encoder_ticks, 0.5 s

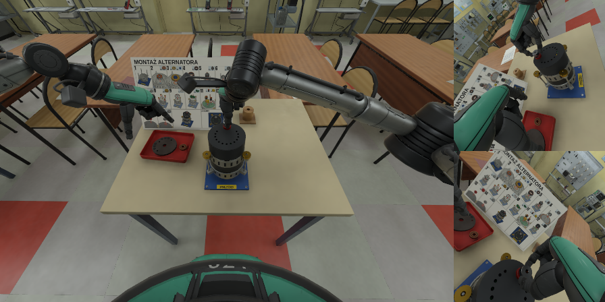R joints 77 30 -72 113 45 -89 66, 476 -1 1047, 1 0 -100, 99 16 1, 9, tips 17 29 124, 16 62 125, 6 45 62, -10 43 56, -22 42 51. L joints 73 74 -66 116 98 -61 -18, 442 211 1051, -1 0 -100, -56 83 0, 72, tips 15 12 123, 15 -105 124, 6 -43 74, -10 -40 66, -22 -39 59. Torso joints 315. Base. Head 0 48. Camera 104 1 1365, 63 0 -78, 0 -100 0
2919,2387,1226,3330,2561,1031,2797,9,17,29,124,16,62,125,6,45,62,-10,43,56,-22,42,51,2875,2891,1302,3365,3165,1350,1846,72,15,12,123,15,-105,124,6,-43,74,-10,-40,66,-22,-39,59,315,0,0,2048,2047,2593

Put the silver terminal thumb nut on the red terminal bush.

2922,2387,1228,3329,2563,1030,2794,12,17,27,124,15,65,126,6,45,62,-11,42,56,-22,42,51,2874,2891,1302,3365,3165,1351,1845,72,15,13,123,15,-105,124,6,-43,73,-10,-40,65,-21,-39,58,315,0,0,2048,2047,2593
